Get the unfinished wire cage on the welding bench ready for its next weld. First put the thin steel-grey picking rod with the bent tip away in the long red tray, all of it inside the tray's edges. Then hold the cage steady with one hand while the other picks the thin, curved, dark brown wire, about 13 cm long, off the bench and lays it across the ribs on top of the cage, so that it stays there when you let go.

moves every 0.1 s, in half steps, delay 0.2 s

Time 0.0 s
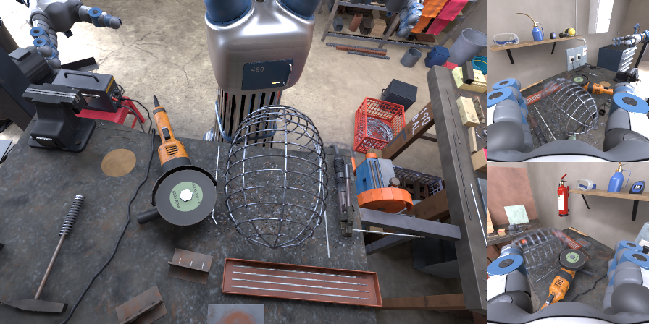C559 R423582370574514434433506426115t500428616i515570617m485570617e424522443 L584575403430507429429500570115t500572616i515429617m485429617e606506479

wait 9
Li500501500m500501500
R504504500497496505500t500505500i500494500m500494500 L495504492501504494500t500496500i500504500m500504500
R511510502495490511500t500511500i500488500m500488500 L489510484503508488500t500494503i500505502m500505502
R518516501493484515500t500511500m500489500 L485514479503510483500t500499500i500502500m500502500
R522520502490480520500t500510499i500490499m500490499 L482516475505512480500t500497501i500503501m500503501
R525522501488476523500t500510499i500490499m500490499 L482516472506512478500t500489503i500509502m500509502
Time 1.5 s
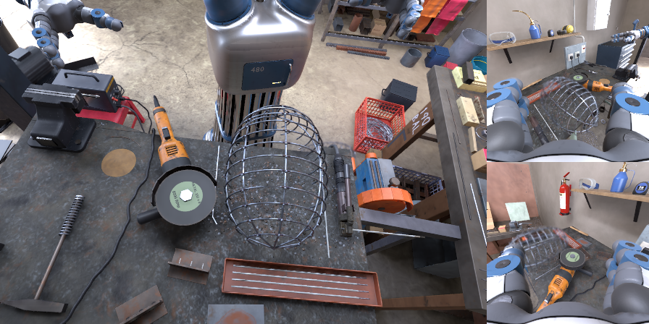C559 R424584370576517438437501423105t500435617i515563618m485563618e424522442 L583577400428512432432504573113t500569617i515433618m485433618e606506477

R527524502489476526500t500511500i500489500m500489500 L481516474506512478500t500499500i500499500m500499500
R527526502489476526500t500511499i500488498m500488498 L481518474505512480500t500495502i500504501m500504501
R528524503487476525500t500512497i500488496m500488496 L481518474504514479500t500505497i500496498m500496498
R527524502490476524500t500512495i500488494m500488494 L482516472505514477500t500499500i500501500m500501500
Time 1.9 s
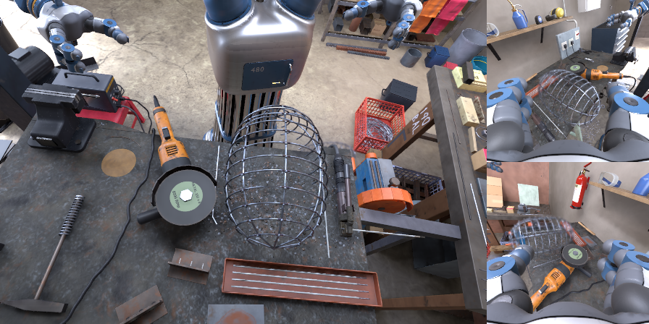C559 R430589370582526450452484414082t500447616i515551617m485551617e424523440 L579580394425527440440511579105t500564618i515436619m485436619e605506474

R527524502490474524500t500513492i500487493m500487493 L483516474506512478500t500494501i500505501m500505501
R527526502489474526500t500512494i500488495m500488495 L481518474505512480500t500503498i500497499m500497499
R527524502487476525500t500511496i500488497m500488497 L481518474504512479500
R527524502487476525500t500511498i500489499m500489499 L481516474505514477500
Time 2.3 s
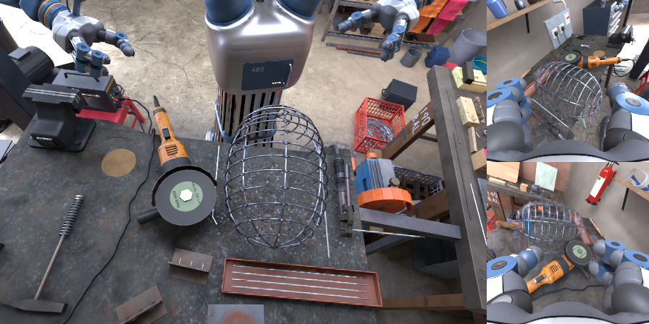C559 R436594370585538463474469408053t500461611i515537611m485537611e425523437 L575584388425541449451517585102t500562618i515438619m485438619e605507469

R528524503489476526500t500511499i500488499m500488499 L481516474506514478500
R528524503489476526500t500506499i500497499m500497499 L481516474506512478500i500499499m500499499
R528524503489476526500t500507497i500495498m500495498 L481516474505512480500
R528524503489476526500t500503500i500496500m500496500 L481518474505512480500
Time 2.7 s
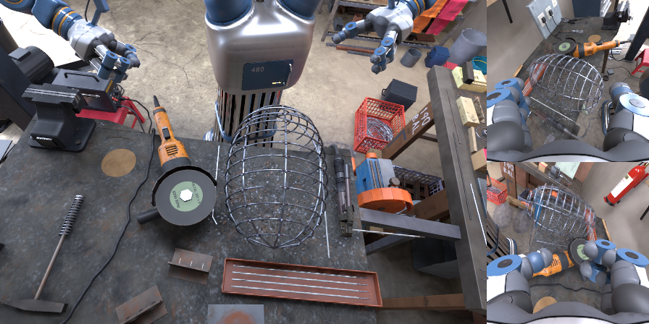C559 R442600371582552475498458409029t500473608i515525609m485525610e428522435 L570588382428555458463521591111t500567616i515434618m485434618e604508463

R526524504489474526500t500504501 L482518472505512477500
R527524502487474525500t500500501i500500501m500500501 L481516474505512477500
R528524503488476523500t500507496i500495497m500495497 L481516474505514480500
R528524503490476524500t500502500i500498500m500498500 L481518474505514480500
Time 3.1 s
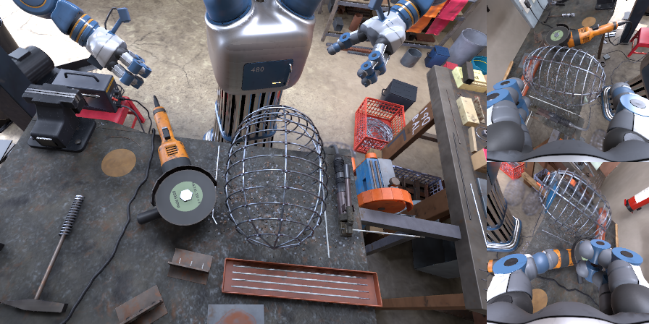C559 R448606371574565484524453415021t500477608i515521609m485521609e431520434 L566592376434568467476522594112t500568616i515434617m485434617e601509456

R528524503489476526500t500503499i500497499m500497499 L481518474505512477500
R528524503489476526500t500505497i500495498m500495498 L482516475504512479500
R526524504487476525500t500499501i500500501m500500501 L483514478504512481500
R526524504487476525500t500498502 L485512482505508484500
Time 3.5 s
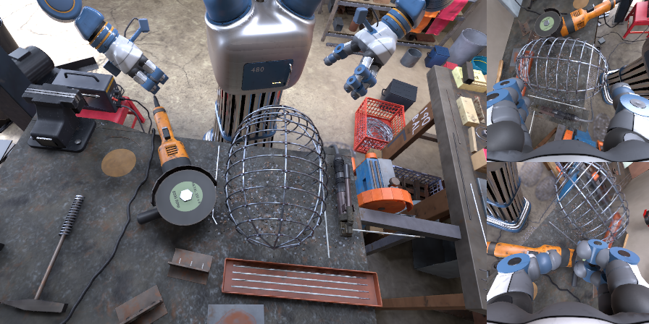C559 R455611371563577491548452426016t500480606i515519608m485519608e435518433 L562596370443579476489522597112t500568616i515434617m485434617e596511447

R528524503489476526500 L489510487503506488500
R530524504489476526500 L494504494
R528524503489476526500
R527522505487476525500m500501500
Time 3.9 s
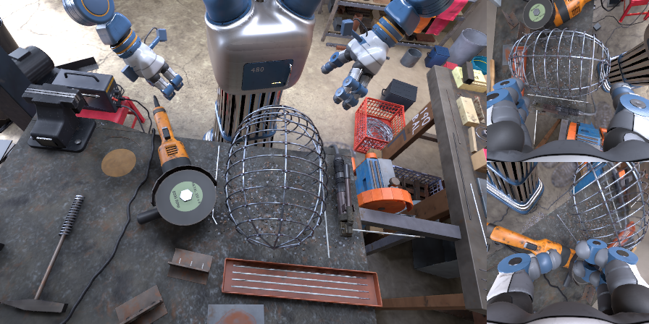C559 R461617372548587494569458441016t500480607i515519609m485519609e438516431 L558599367451585482498520598112t500568616i515434617m485434617e591512443

R527524505487474525500 L500500500
R528524503489476526500 L500500500
R528524503490476524500 L500500500501500498500
R528524503487476525500
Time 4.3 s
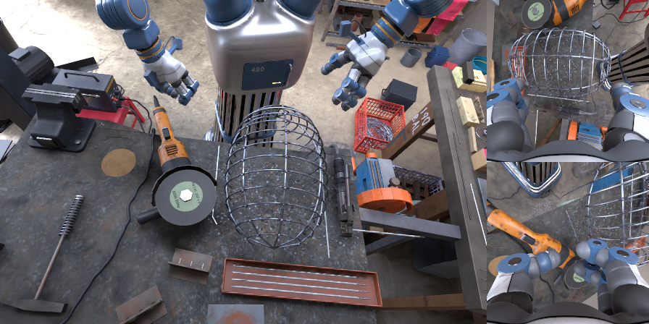C559 R467622373532595494586468460017t500479608i515519609m485519609e443514428 L559599367451585481497520598112t500568616i515434617m485434617e592512442

R527526505487476525500
R527524505489476526500
R526524504490476524500
R522520502490480520500
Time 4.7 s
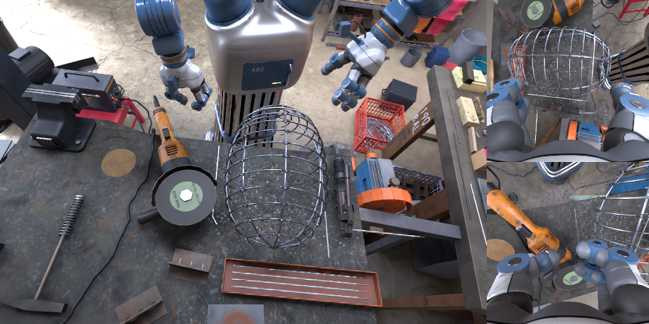C559 R473628373515598489596483478017t500479608i515519609m485520609e451513423 L559599367451585482497520598112t500568616i515434617m485434617e591512442

R520516502491484518500
R515512502493488515500
R510508503497490510500
R503504502
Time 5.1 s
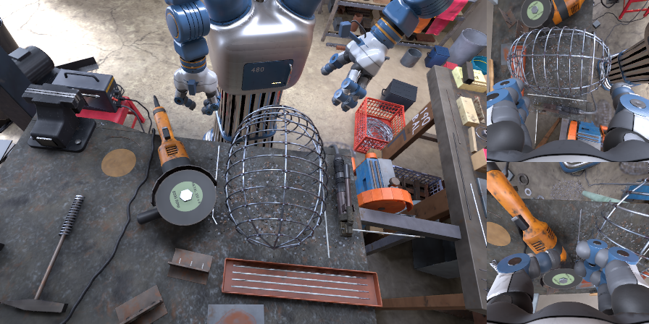C559 R478632374502599484600497493017t500479608i515519609m485520609e461513419 L559599366451585482498520598112t500568616i515434617m485434617e591512442

R500502500499498502500
hold
hold
hold
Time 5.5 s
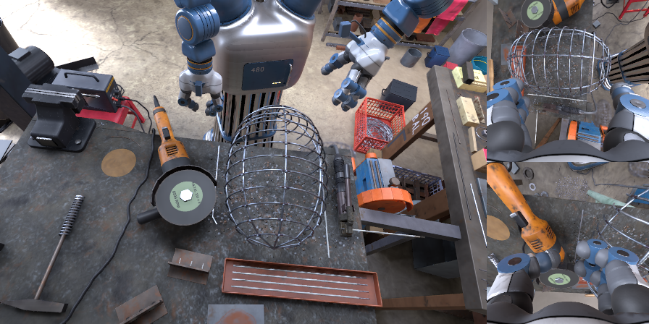C559 R479633374500599483600500497017t500479608i515519609m485520609e464512418 L559599367451585482498520598112t500568616i515434617m485434617e591512442

R500506500e496508502 L500508500e500508500
R499522502e496524502 L499522502e500522500
R499538502e497538501 L499536502e500536500
R500548500e503544495 L500546500e501544498
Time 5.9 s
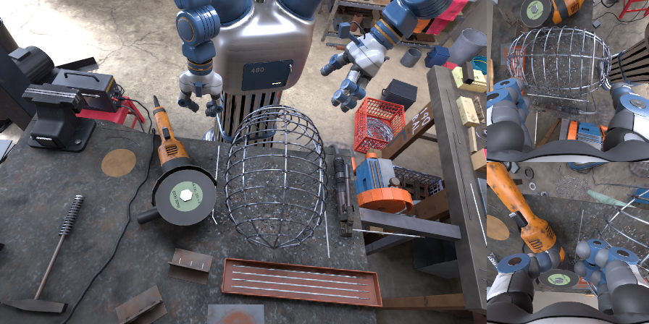C559 R479635374500599483600500497017t500479608i515519609m485520609e463515418 L559601367451585482498520598112t500568616i515434617m485434617e591514442

R500552500e507546492 L500552500e503546495
R500544500e504542498 L502546501e501544498
R500540500e499540502 L502542501e500542500
R499538502e499540502 L499538502e500540500
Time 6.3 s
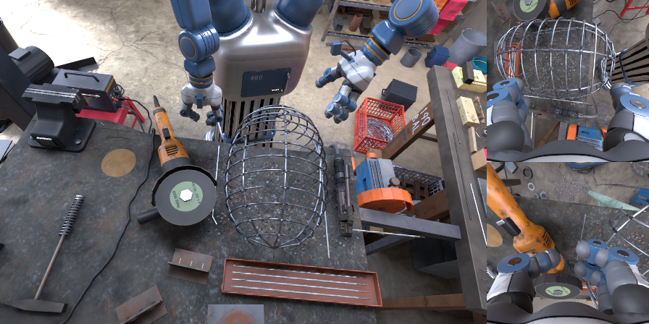C559 R479646374500599483600500497017t500479608i515519609m485520609e464525417 L559612366451585482498520598112t500568616i515434617m485434617e591524442

R499540502e500540500 L499540502e500540500
R500540500e499540502 L500538500e500540500
R500534500e496538507 L500534500e498540503
R499522502e493530512 L499522502e499532506
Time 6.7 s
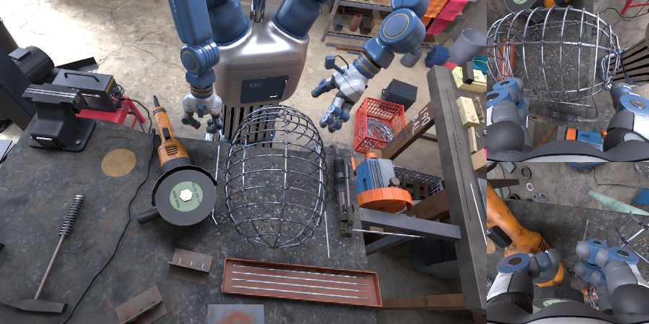C559 R479655374500599483600500497017t500479608i515519609m485520609e464534417 L559621367451585482498520598112t500568616i515434617m485434617e591533442

Re495514509 Le500514504
hold
hold
hold
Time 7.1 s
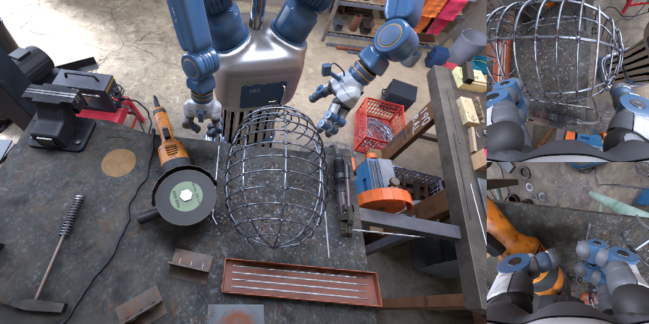C559 R479658374500599483600500497017t500479608i515519609m485520609e463538419 L559623367451585482498520598112t500568616i515434617m485434617e591537443

hold
L492512498
L487526494
L484532492
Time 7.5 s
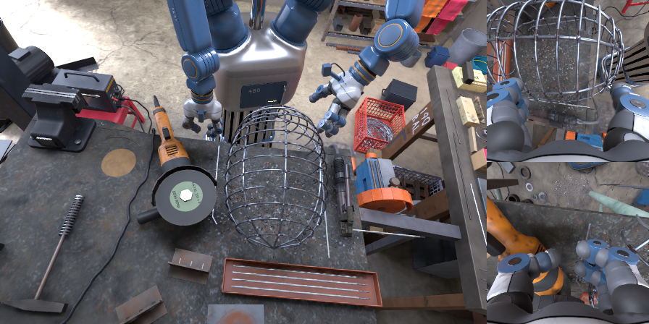C559 R479658374500599483600500497017t500479608i515519609m485520609e463538419 L558625366451585482498520598112t500568616i515434617m485434617e591537442

L484530492499500502500
L484524495
L488520497
L490520497
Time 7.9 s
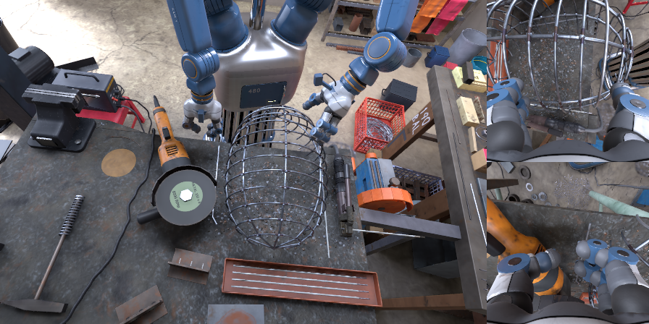C559 R479658374500599483600500497017t500479608i515519609m485520609e463538419 L555631365451585481497520598112t500568616i515434617m485434617e591540438

L490518497
L494510499
L497502501
hold
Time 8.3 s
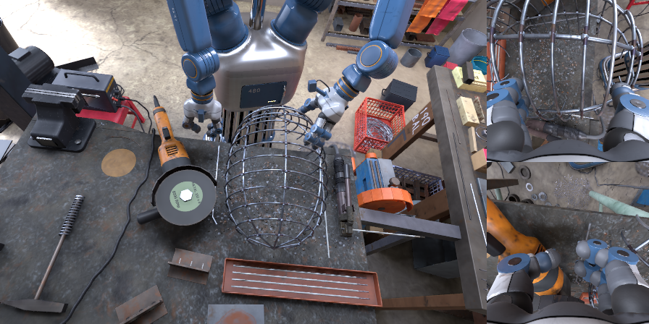C559 R479658374500599483600500497017t500479608i515519609m485520609e463538419 L553635364451585481497520598112t500568616i515434617m485434617e590542435

Lt500497500i500503500m500503500
Lt500495500i500505500m500505500
Lt500495500i500505500m500505500
Lt500495500i500505500m500505500
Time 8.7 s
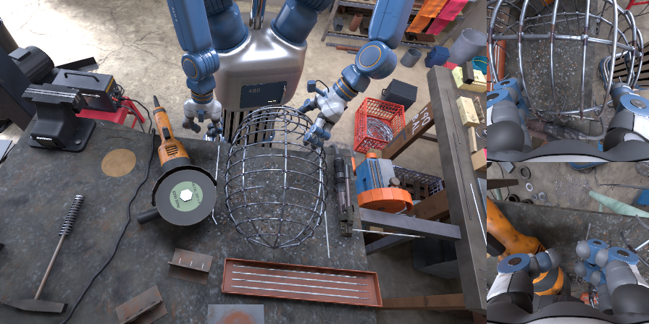C559 R479658374500599483600500497017t500479608i515519609m485520609e463538418 L553635364451585481497520598105t500565616i515437617m485437617e590542435

Lt500498501i500501501m500501501
Lt500494502i500505501m500505501
Lt500489503i500508502m500508502
Lt500488503i500510502m500510502
Lt500488502i500510502m500510502
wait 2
L509500505
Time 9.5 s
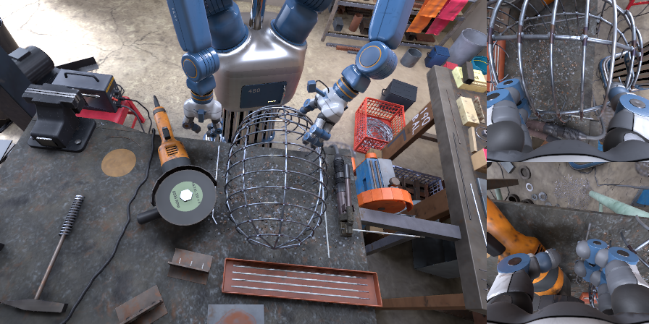C559 R479658374500599483600500497017t500479608i515519609m485520609e463538418 L553635364451585482498520598100t500562617i515439618m485439618e590542435

L515500509
L522498511
L523498512
L523498512
R502498501 L523498512
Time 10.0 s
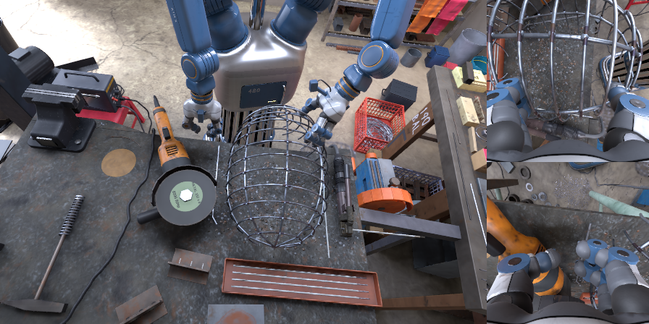C559 R479658374500599483600500497017t500479608i515519609m485520609e463538418 L556635366451585482498520598100t500561617i516439618m486438618e592541437

L523498512
L522498511t500492501i498508501m498508501
L515498507t500497501i499503501m499503501
Lt500501500i500499500m500499500
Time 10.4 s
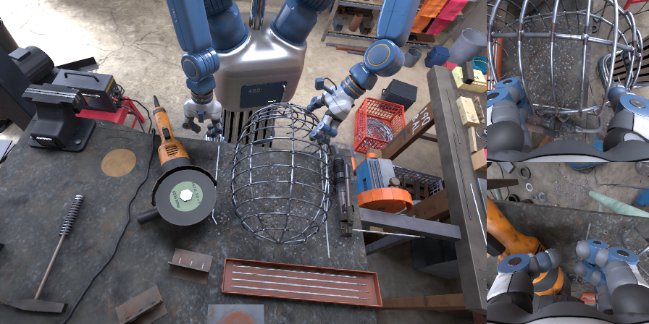C559 R479658374500599483600500497017t500479608i515519609m485520609e463538419 L559635367451585482498520598100t500561617i517439618m486438618e594541438

Lt500501500m500499500
L503498502t500502500i500498500m500498500
Lt500502500i500498500m500498500
Lt500505500i499495500m499495500
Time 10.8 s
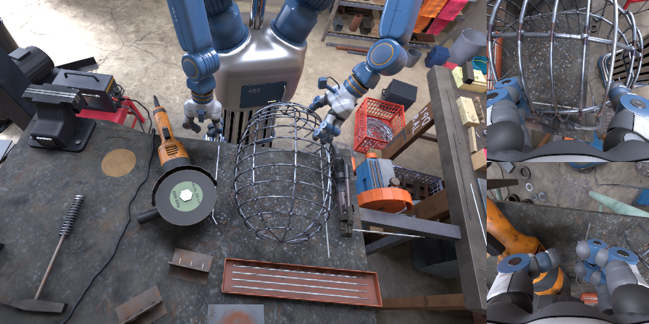C559 R479658374500599483600500497017t500479608i515519609m485520609e463538419 L560635368451585482498520598105t500563616i517437618m486436617e594541439

Lt500505500i499495500m499495500
Lm499497500
Lt500503500i499499500m499500500
hold
